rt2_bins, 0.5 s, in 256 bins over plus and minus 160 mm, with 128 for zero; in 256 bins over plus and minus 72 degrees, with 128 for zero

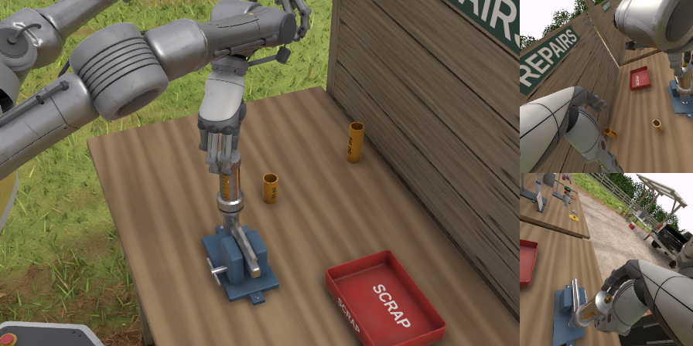R 530 83 241, 0 -1 -100, -24 -97 1, 46, tips 13 20 134, 25 82 135, 7 82 135, -11 43 71. L 595 366 350, 0 0 -100, -85 52 0, 104, tips 9 10 133, 26 -112 135, 6 -113 135, -11 -44 71. Base. Camera 639 -883 1036, -4 76 -65, 100 6 0

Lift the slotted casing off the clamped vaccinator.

0 128 128 128 129 128 147 200 129 137 127 128 121 127 128 121 128 128 128 128 128 128 128 128 128 128 0 128 128 128 128 128 128 128 128 128 128 128 128 128 128 128
